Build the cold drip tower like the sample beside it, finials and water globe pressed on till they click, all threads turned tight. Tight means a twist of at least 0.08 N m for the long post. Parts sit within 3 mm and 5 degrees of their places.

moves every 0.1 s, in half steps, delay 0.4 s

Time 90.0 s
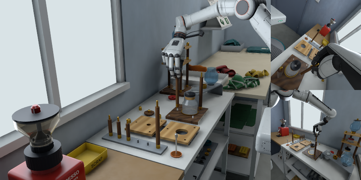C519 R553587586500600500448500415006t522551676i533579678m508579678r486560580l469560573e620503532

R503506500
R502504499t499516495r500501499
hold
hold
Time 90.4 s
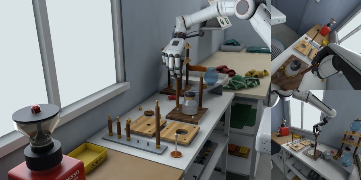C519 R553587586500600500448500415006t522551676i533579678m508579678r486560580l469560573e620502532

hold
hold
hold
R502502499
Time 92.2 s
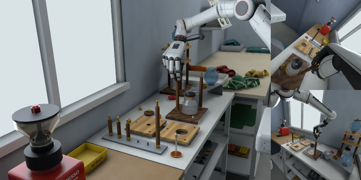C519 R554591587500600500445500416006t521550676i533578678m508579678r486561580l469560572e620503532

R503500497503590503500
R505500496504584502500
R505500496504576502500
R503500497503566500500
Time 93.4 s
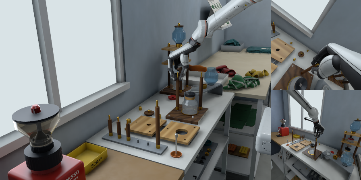C519 R554591587500600499418500557006t521551676i534578678m508580678r486561580l469560572e639480499

R503502497500530497500t501516495
R503500497500530497500
R503502497500536497500
R505502496500540497500
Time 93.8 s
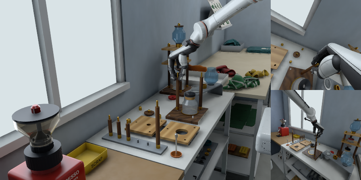C519 R554591587499600499434500576006t521551676i534578678m508580678r486561580l469560572e640479495

R503502497500550497500
R503500497500560497500
R503500497500570497500
R502502499500582497500
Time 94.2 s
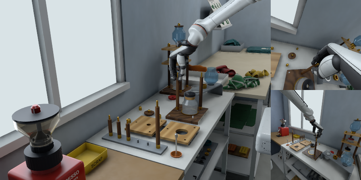C519 R554591587499600499456500590006t521551676i534579678m508580678r486561580l469560572e638479494

R502500499500590497500
R502500499500594497500
R502500499497594497500
R502500499497596497500
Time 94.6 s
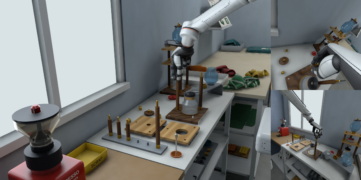C519 R554591587499600500499500600006t521552676i534579678m508580678r486561580l469560572e632481496

R502500499497598497500
R502500499499596498500
R502500499497596500500
R502500499497596500500
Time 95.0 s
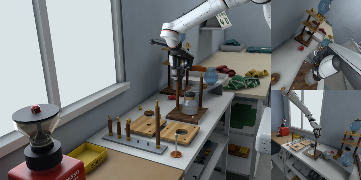C519 R554591587499600501557500582006t521552676i534579678m508580678r486561580l469560572e617488503

R502500499497594500500
R500500500498582501500
R500500497497542503500
R500500497498512501500
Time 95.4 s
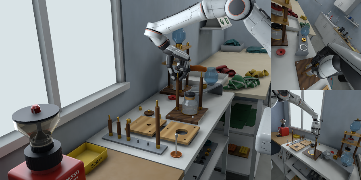C519 R553591587500600501599500512006t522551676i534579678m508580678r486561579l469560572e602504517

hold
hold
R500500497498498501500t501509497i499494498m500495498
R502500499498500501500t500502500i500499500m500499500
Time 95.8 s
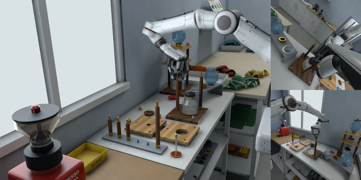C519 R553591587500600501591500458006t522552676i534579678m508580678r486561579l469560572e598517528

Rt500499500i500501500m500501500
R502502499500496500500t500499500i500502500m500501500
R500502497500488500500t500498500i499502500m500502500
R500498497500476500500t500498500i499502500m500502500
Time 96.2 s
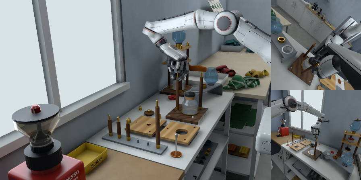C519 R553591587500600500590500457006t522551676i534579678m508580678r486561579l469560572e598517528

R503496497500446500500t500494500i499507500m500507500r500498503l501498503
R503498497500418500500t500496500i500507499r500499505l501497504
R502496496502404499500m500504500r500496507l501497508
R502494496503402500500i500501500r500498508l500499505
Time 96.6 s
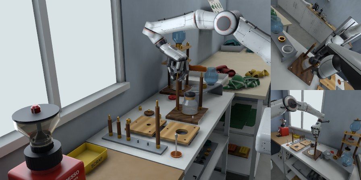C519 R553592587500600500591500458010t522550676i534581678m509582678r486561579l469560572e598517528

R503494495503402500500r500499506l500499504
R505496496503402500500r500501505l501500502
R503496497502402499500r500500503l501500502
R503496497500404500500r500500503l501500502
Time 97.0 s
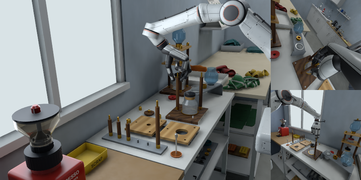C519 R553592587500600499600500503022t521545677i533588678m509588678r486559583l469557576e602505517

R504496499501404502500l500500503
R506496498501402502500
R505496496503406503500
R504498499503420503500
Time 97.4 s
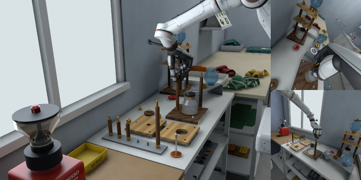C519 R554592587501600499564500576022t522545677i533589678m509588678r486558592l470556582e616489504

R504498499501432502500
R504496499501444502500
R504496499503454503500
R504496502500460503500
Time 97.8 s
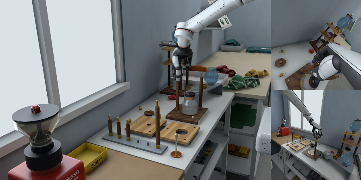C519 R554592587501600499506501600022t522545677i533588678m509588678r486557594l469556584e632481496

R504496502500466503500
R504498502501468502500
R503498500501468502500
R503498500498468501500
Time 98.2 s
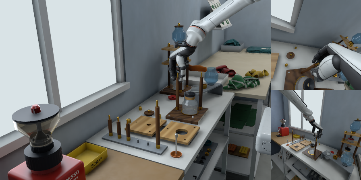C519 R554592586501600500454500589022t522545677i533588678m509588678r486557594l469556584e638479494

R503498500498468501500
R503498500500468500500
R501498502500464500500
R501498502498460501500
